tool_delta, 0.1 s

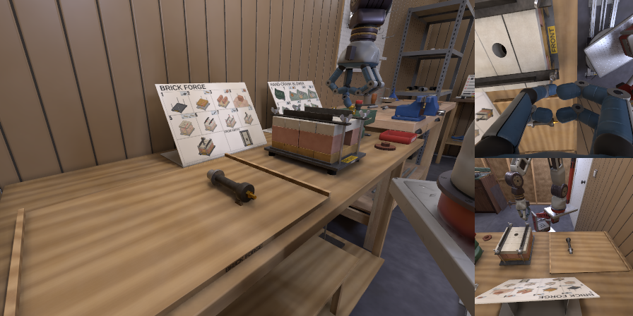R 309 61 626, -7 100 -2, 58 2 -82, 0, tips 0 -1 147, 18 12 109, -18 11 109, -18 -11 109. Base. Camera 1096, 0 34 94, 100 1 0

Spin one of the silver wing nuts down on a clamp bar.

R500503502505492457500t500500500i500499500m500500500r500500500 B500500500
